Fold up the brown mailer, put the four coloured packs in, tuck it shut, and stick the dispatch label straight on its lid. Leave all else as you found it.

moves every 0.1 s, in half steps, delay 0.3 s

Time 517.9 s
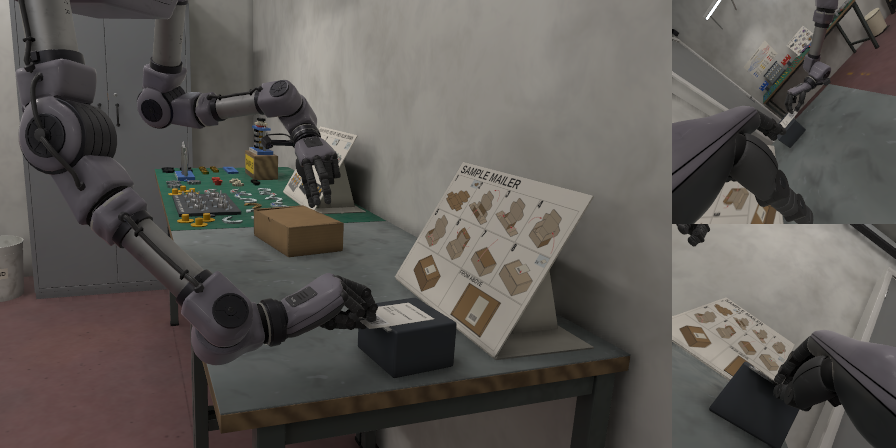C513 R509586460577554534549416521000t515541624i521556625m505557626r489540560l473538555e411520443 L490557547522595478481526595096t515512623i526396625m505394626r489460566l473463559e400514600

R477486490
R470484487r500501499l500501498
R473476490498500502500
R481468493497500504500t502510496m500495498r500501499l500501499
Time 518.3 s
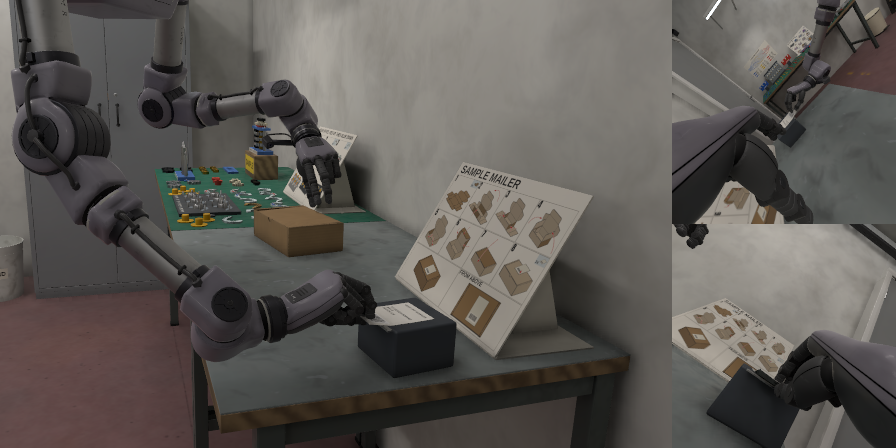C513 R508585460577554534549416522000t515543623i521555625m505554625r488541557l473538553e408520443 L491557547522595478481526595096t515512623i526396625m505394626r489460566l473463559e400514600

R481456493497500506500
R483444493497500508500
R489430494496500512500
R494420499496500512500
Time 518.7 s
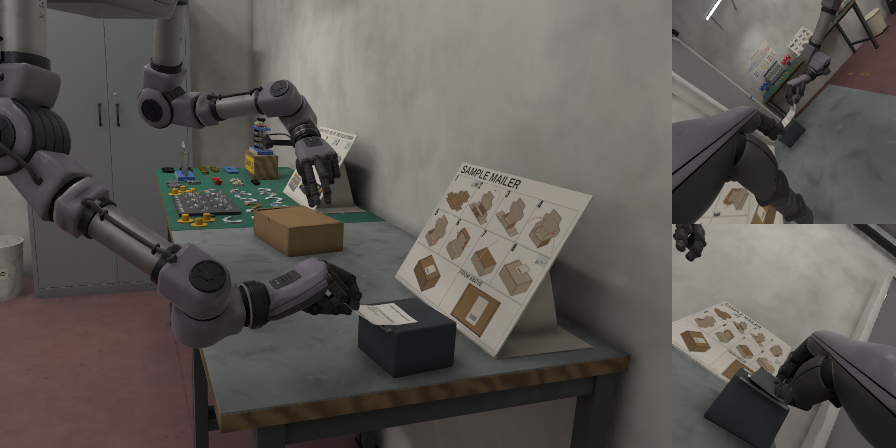C513 R502579458575557533552418523000t515543623i521554625m505553624r488542556l472539552e396521443 L490557547522595478481526595096t515512623i526396625m505394626r489460566l473463559e400514600

R500410502496500510500
R502412500496500510500
R502442498497502506500
R502480500
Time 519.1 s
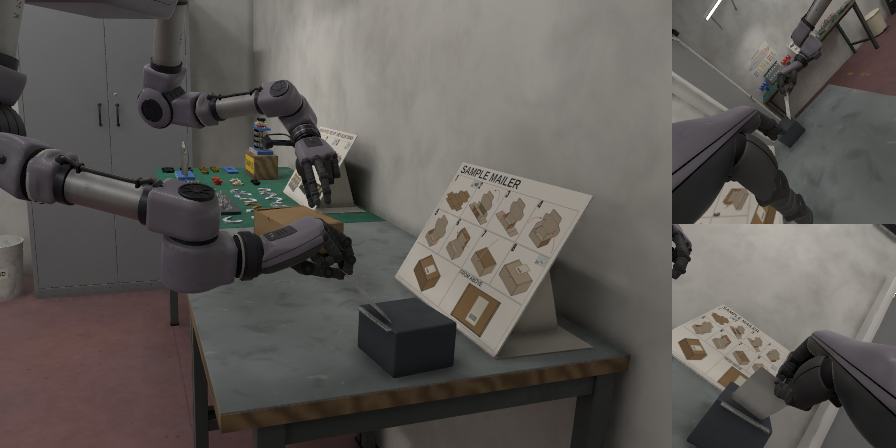C513 R500564457570564532558423526000t515543623i521554625m505553624r488542556l472540551e381519443 L490557547522595478481526595096t515512623i526396625m505394626r489460566l473463559e400514600

hold
hold
hold
B499502504
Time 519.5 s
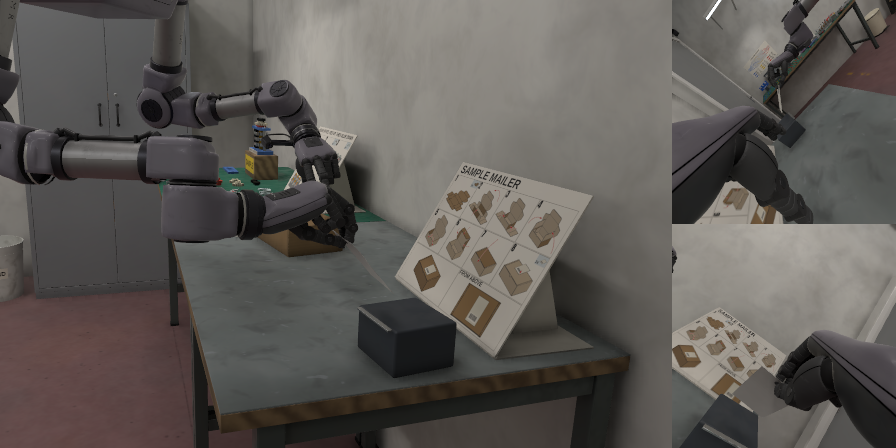C513 R500554457568567530561426527000t515543623i521554625m505553624r488542556l472540551e376519446 L490557547522595478481526595096t515512623i526396625m505394626r489460566l473463559e400514600

B498504511
B497506518
B495507525
B493509533
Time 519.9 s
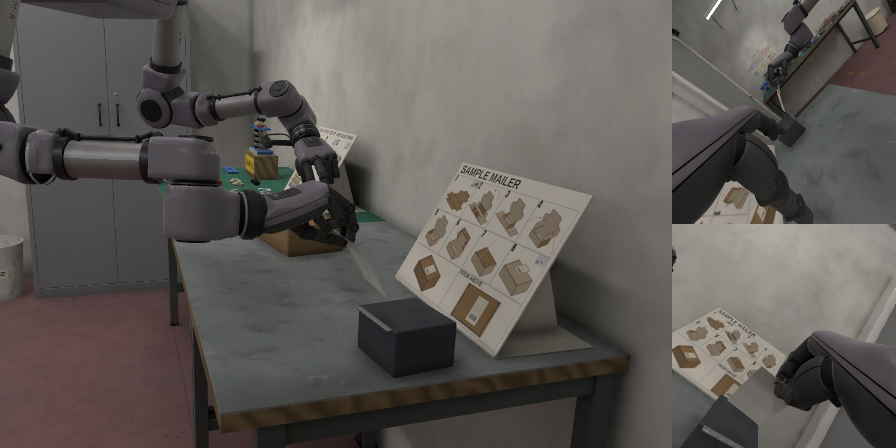C513 R501554458568567531561425527000t515543623i521554625m505553624r488542556l472540551e377519447 L490557548522595478480526594096t515512623i526396625m505394626r489460566l473463559e399514600

B492511540
B491514547
B490516551
B488517558
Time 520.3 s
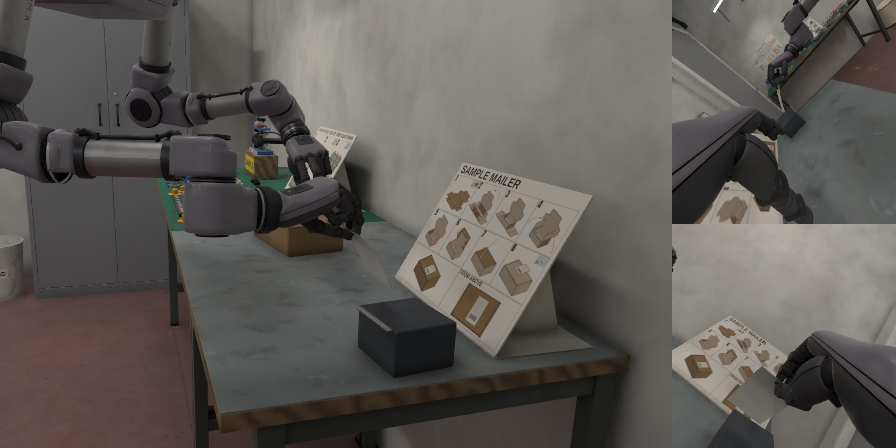C513 R503554470565567536558425532000t515543623i521554625m505553624r488542556l472540551e380519449 L485557559524595480472526592096t515512623i526396625m505394626r489460566l473463559e392514604

B487518564
B487519568
B486521573
B485522574
